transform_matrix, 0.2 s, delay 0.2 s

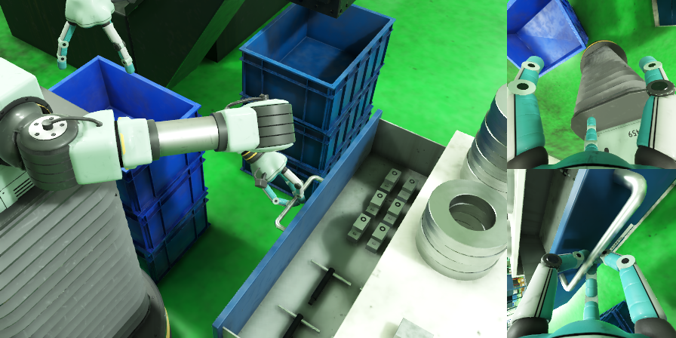R 458 -466 109, 4 -77 -63, 0 63 -77, 0, tips 0 -10 144, 5 3 142, -5 3 143. L 324 -26 438, 0 0 -100, 0 -100 0, 142, tips 0 82 147, 71 -41 147, -71 -41 147. Camera -248 -796 1106, 55 36 -75, 56 -83 1
right matrix: -0.999 0.000 0.044 0.458 -0.034 0.633 -0.773 -0.466 -0.028 -0.774 -0.633 0.109; gripper: 0.000; thumb: 0.000 -0.010 0.144; index: 0.005 0.003 0.142; middle: -0.005 0.003 0.143
left matrix: 1.000 0.001 -0.002 0.324 0.001 -1.000 0.003 -0.026 -0.002 -0.003 -1.000 0.438; gripper: 0.142; thumb: 0.000 0.082 0.147; index: 0.071 -0.041 0.147; middle: -0.071 -0.041 0.147

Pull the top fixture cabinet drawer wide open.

right matrix: -0.999 -0.001 0.045 0.459 -0.035 0.634 -0.772 -0.350 -0.028 -0.773 -0.634 0.110; gripper: 0.007; thumb: 0.000 0.006 0.134; index: -0.013 -0.008 0.129; middle: 0.012 -0.007 0.130
left matrix: 1.000 0.002 0.000 0.323 0.002 -1.000 0.001 -0.025 0.000 -0.001 -1.000 0.438
